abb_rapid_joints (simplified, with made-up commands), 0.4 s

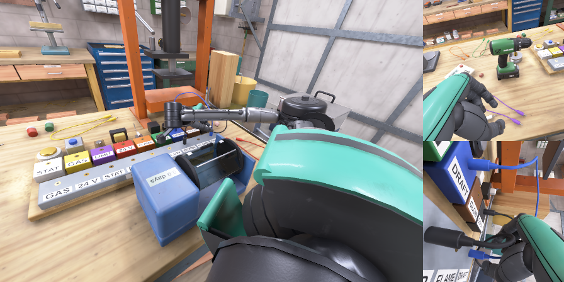R joints 118 93 -122 116 23 -107 45, 346 -600 86, -53 -62 -58, 71 -70 9, 11, tips 15 28 124, 15 65 125, 6 44 74, -10 41 64, -22 39 57. L joints 51 74 -3 108 108 -91 24, 422 297 282, -15 -45 -88, -95 30 1, 11, tips 15 -29 124, 15 -65 125, 6 -43 74, -10 -40 66, -22 -39 60. Torso joints 246. Base. Head -62 31. Camera 96 -80 416, 33 -75 -57, -88 -47 11
T_ROB_R: MoveAbsJ [118.3,93.1,-121.5,115.9,22.8,-107.3,45.5], v10, fine, tool0;
T_ROB_R: g_MoveTo 11.4;
T_ROB_R: Set_thumb [14.7,28.1,124.2];
T_ROB_R: Set_index [15.3,65.3,125.2];
T_ROB_R: Set_middle [6.5,43.7,73.6];
T_ROB_R: Set_ring [-10.0,41.0,63.6];
T_ROB_R: Set_little [-21.6,39.4,57.1];
T_ROB_L: MoveAbsJ [50.6,73.7,-3.2,107.5,107.5,-90.8,23.6], v10, fine, tool0;
T_ROB_L: g_MoveTo 10.5;
T_ROB_L: Set_thumb [15.0,-28.7,124.0];
T_ROB_L: Set_index [15.4,-65.3,125.4];
T_ROB_L: Set_middle [6.5,-43.1,74.4];
T_ROB_L: Set_ring [-9.7,-39.9,65.8];
T_ROB_L: Set_little [-21.6,-38.9,59.6];
Set_torso [246.3];
Set_base [0.0,0.0,0.0];
Set_head [-62.1,31.4];

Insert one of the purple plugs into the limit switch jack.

T_ROB_R: MoveAbsJ [120.8,92.3,-115.2,121.7,22.1,-111.6,33.7], v200, fine, tool0;
T_ROB_R: g_MoveTo 10.4;
T_ROB_R: Set_thumb [14.7,29.1,124.3];
T_ROB_R: Set_index [15.4,65.1,125.2];
T_ROB_R: Set_middle [6.4,43.6,73.7];
T_ROB_R: Set_ring [-10.0,39.9,65.8];
T_ROB_R: Set_little [-21.1,39.4,58.8];
T_ROB_L: MoveAbsJ [50.4,73.8,-3.0,107.6,107.6,-90.8,23.6], v10, fine, tool0;
T_ROB_L: g_MoveTo 10.9;
T_ROB_L: Set_thumb [15.0,-28.2,124.8];
T_ROB_L: Set_index [15.3,-64.8,124.9];
T_ROB_L: Set_middle [6.4,-43.1,74.5];
T_ROB_L: Set_ring [-10.4,-40.1,66.0];
T_ROB_L: Set_little [-21.4,-39.5,59.9];
Set_base [0.0,0.1,0.0];
